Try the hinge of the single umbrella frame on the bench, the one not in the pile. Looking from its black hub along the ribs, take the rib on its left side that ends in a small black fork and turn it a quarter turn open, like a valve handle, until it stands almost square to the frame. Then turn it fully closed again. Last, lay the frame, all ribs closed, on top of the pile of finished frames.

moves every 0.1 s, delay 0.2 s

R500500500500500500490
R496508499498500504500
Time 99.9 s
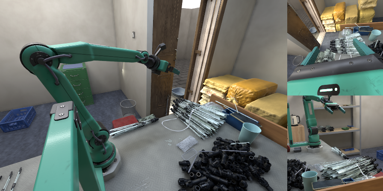C528 R536554418569544557565497424110

R489521498496501511477
R480539496493502520500
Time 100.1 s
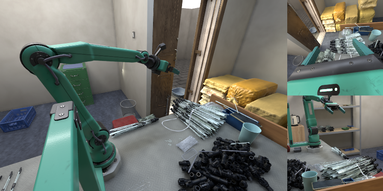C528 R536554418569545557565497424100

R473554495490503526487
R469564493487504529500
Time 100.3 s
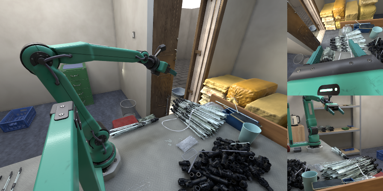C528 R534557418566550556565500424084

R467568493486504529487
R468570493486505528500
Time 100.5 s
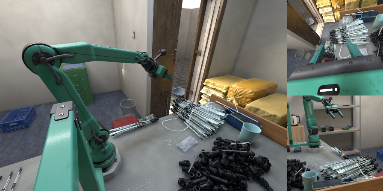C528 R530566417559562552563505422071

R469570493486505526489
R470570493485505524500
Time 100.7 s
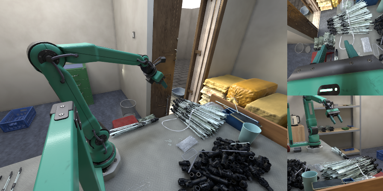C528 R525577416549575545560509420058

R471569493485505522489
R472569493485505521500
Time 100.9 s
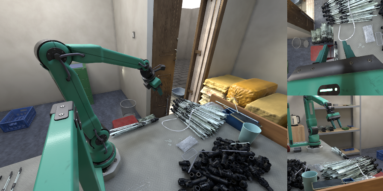C528 R520589414539584537556511418047

R473569493485505519491
R475569493485505518500
